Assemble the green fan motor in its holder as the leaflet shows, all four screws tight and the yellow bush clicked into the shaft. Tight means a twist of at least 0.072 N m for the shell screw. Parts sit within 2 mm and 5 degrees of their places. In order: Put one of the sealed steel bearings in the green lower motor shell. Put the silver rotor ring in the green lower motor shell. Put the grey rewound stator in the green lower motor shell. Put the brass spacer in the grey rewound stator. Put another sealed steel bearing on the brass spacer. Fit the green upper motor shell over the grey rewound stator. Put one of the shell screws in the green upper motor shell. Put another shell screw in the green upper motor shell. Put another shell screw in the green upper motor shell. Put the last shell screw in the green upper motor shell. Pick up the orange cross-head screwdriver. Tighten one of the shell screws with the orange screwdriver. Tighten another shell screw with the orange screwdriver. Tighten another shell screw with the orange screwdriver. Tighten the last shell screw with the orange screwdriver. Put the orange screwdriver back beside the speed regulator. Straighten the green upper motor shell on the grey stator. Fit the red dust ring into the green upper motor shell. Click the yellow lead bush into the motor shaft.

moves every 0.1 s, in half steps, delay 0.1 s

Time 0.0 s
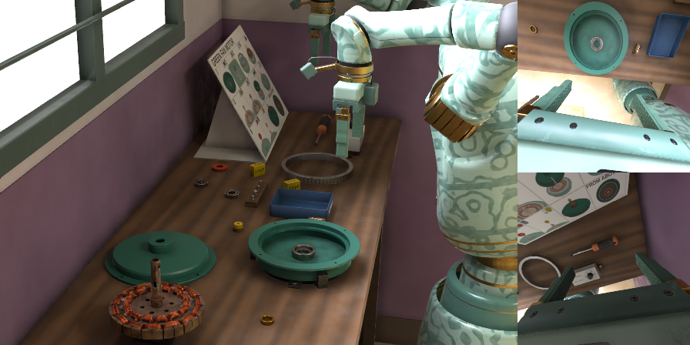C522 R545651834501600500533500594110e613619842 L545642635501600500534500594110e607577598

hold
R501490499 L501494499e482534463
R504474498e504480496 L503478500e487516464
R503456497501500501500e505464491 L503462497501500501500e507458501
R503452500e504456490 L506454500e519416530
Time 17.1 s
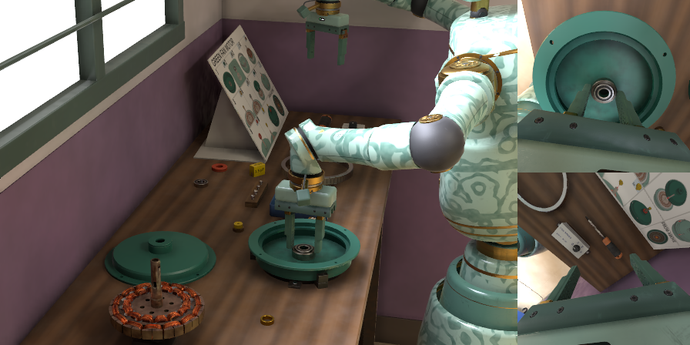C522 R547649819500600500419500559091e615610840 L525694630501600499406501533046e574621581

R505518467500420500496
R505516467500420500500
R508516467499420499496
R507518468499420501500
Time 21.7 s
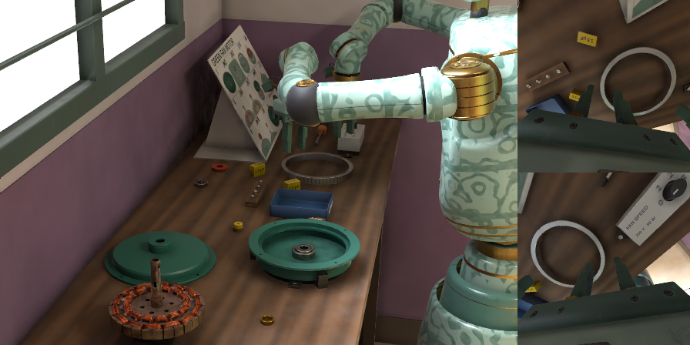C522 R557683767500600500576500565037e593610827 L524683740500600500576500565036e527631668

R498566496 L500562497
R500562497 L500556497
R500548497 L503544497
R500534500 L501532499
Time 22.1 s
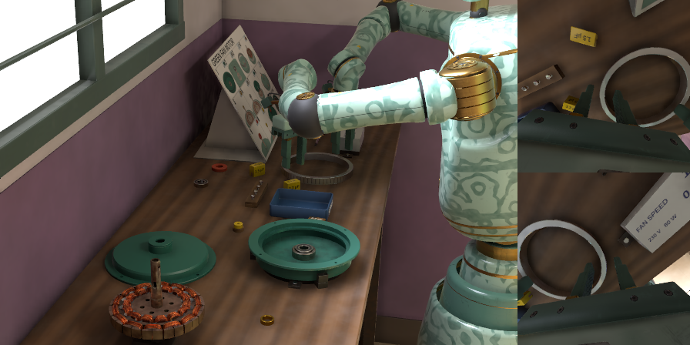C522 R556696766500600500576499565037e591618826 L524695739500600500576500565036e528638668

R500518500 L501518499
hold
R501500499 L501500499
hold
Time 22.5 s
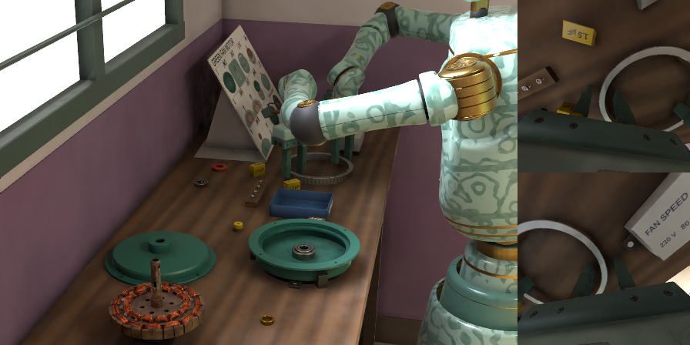C522 R556700766500600500576500565037e590621825 L524699739500600500576500565036e529641667

R500500500500500500463 L500500500500500500464
hold
hold
R503498500
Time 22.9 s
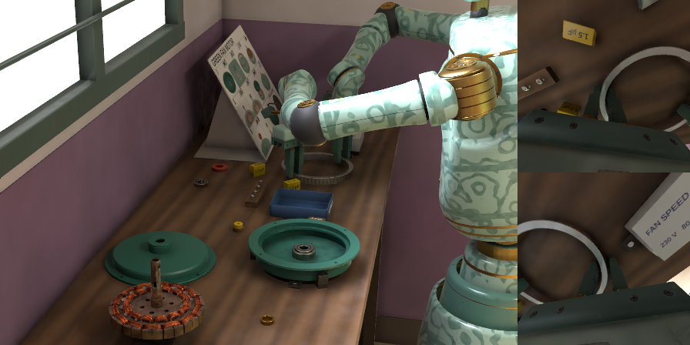C522 R556701766500600500576500565009e590621825 L524699739500600500576500565010e529641667

hold
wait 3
R503478500 L500478500
R503456497 L503456497500500500500
R509432481500496500500 L509432478500498500500
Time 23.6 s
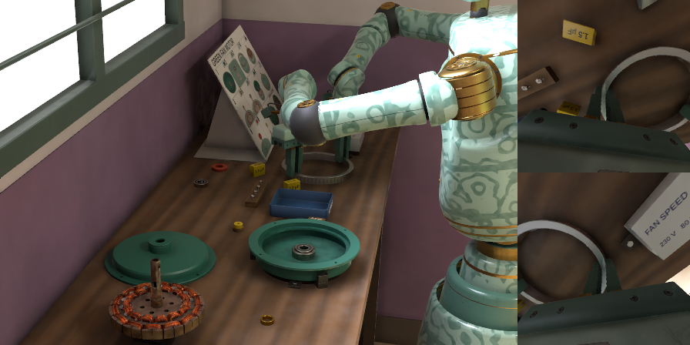C522 R556699766500600500576500565009e590620825 L524698739500600500576500565010e529641667

R516422461500492500500 L521422455500494500500
R523428438500482500500 L539428423500484500500e482450427
R529442422500472500500 L555442396500474500500e487454406
R532460416500468500500 L564460386500470500500e495460397
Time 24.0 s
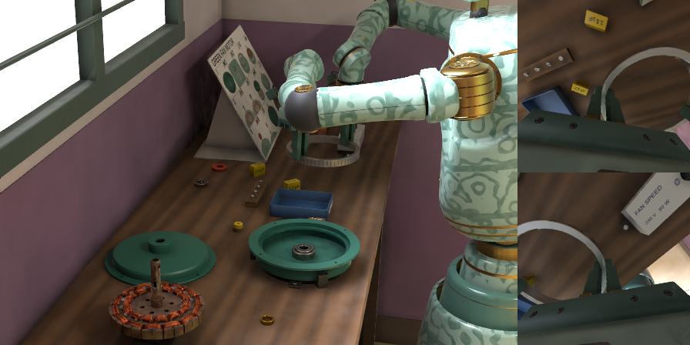C522 R559685759500600501573499569009e588612823 L529684730500600500572500569010e525631658

R532472416500466500500 L566472390500470500500
R527490433499476499500 L550490416499480499500
R517502456 L527502452499490499500
R509506481 L512504481
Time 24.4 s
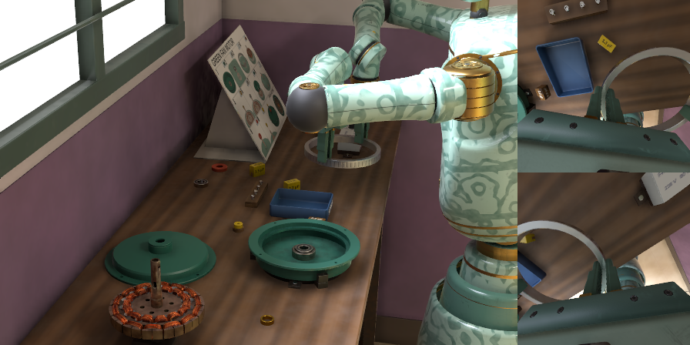C522 R565679743500600502558499581009e580608812 L541678709499600501558500582010e526624639

hold
hold
hold
hold
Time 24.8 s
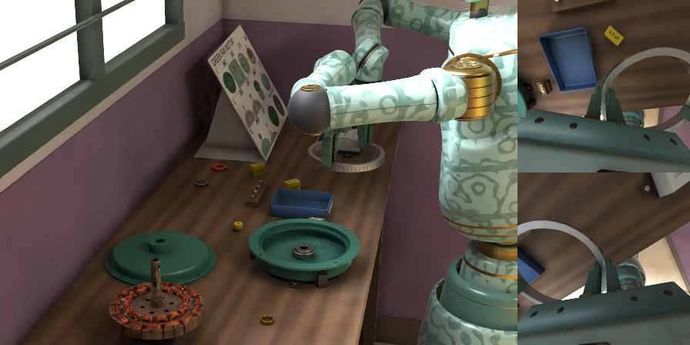C522 R567680741500600501557499582009e578609810 L543679706500600500557500583010e527625636

B500505501
B501514503
L500498497 B501523505
R498498493501498501500 B501533507
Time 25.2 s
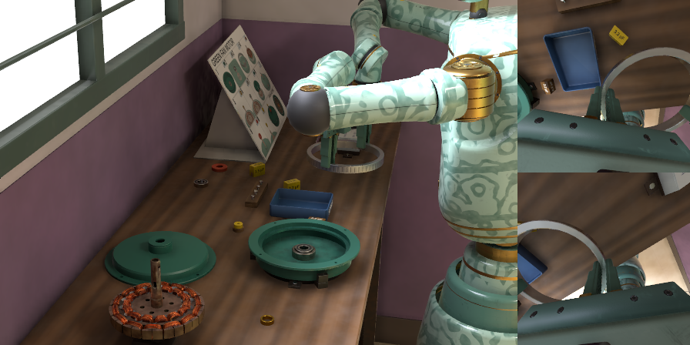C522 R565680738500600500557500582009e577609808 L541679703500600500556501583010e526624634

B502541509
B502548511
B502555512
B502559513
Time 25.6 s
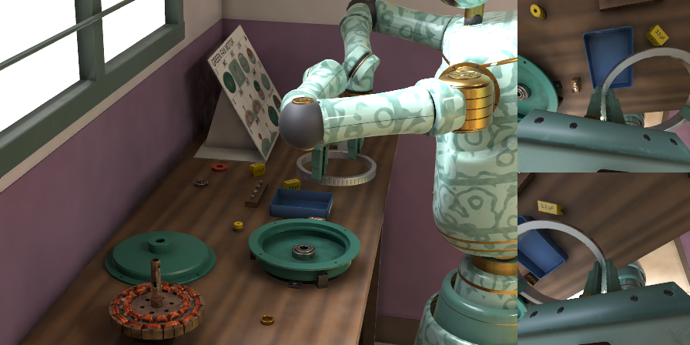C522 R557681718500600501554500584009e568609790 L535679682500600500554500584010e522625615

B502562514
B502563514
B503563514
B503560513
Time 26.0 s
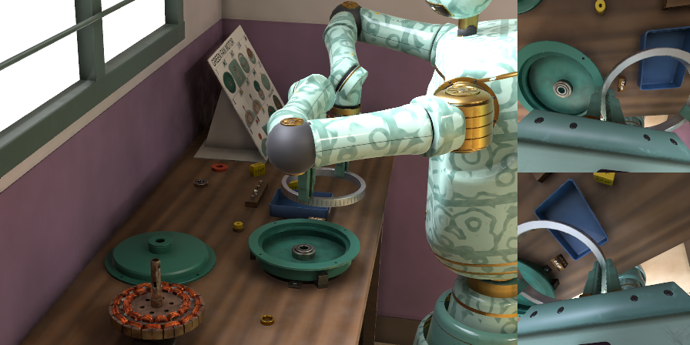C522 R547681690500600501551499586009e555609763 L526679653500600500550500586010e516625586

B502557512
B502550511
L504496504500500500500 B502545510
B501536508
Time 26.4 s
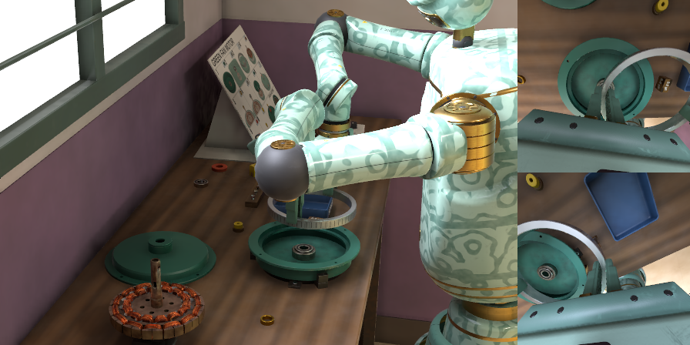C522 R539680665500600501548499588009e544609738 L519679628500600500547500588010e511625559

B501527506
R503496503 L503496505 B501517504
B500507502
hold
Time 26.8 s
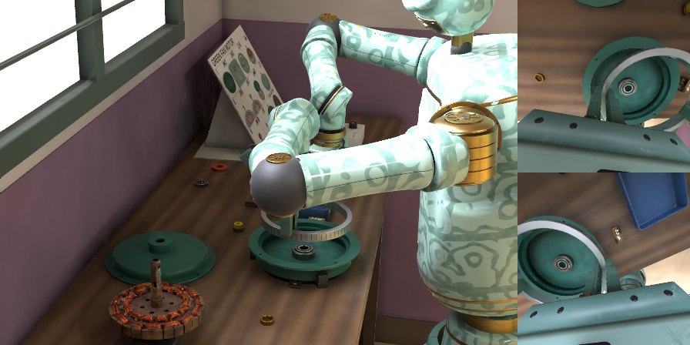C522 R536680654500600501547499588009e539609724 L517679616500600500546500589010e510625545

hold
hold
hold
R498496487 L499496486
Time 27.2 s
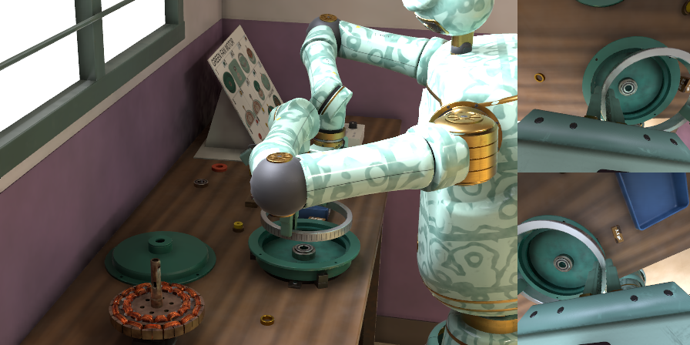C522 R536680654500600501547499588009e539609724 L517679616500600500546500589010e510625545

R494496476 L499494475500498500500
R496504475 L497502473
R496512483 L498510482
R498510493 L500510492497498500500
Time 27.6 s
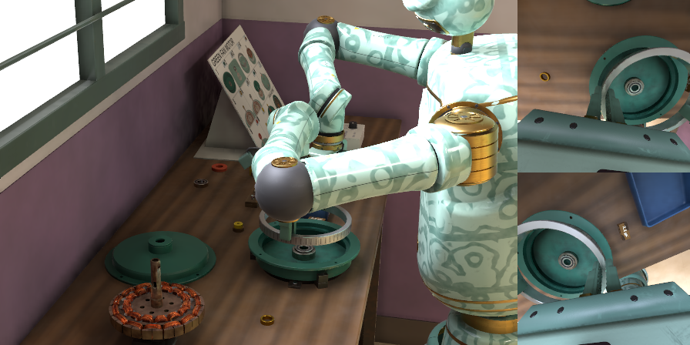C522 R535681650500600501546500589009e538609720 L516680612500600500545500589010e512625541

R500504497
R501498499500500500500
L500498500500500500500
hold
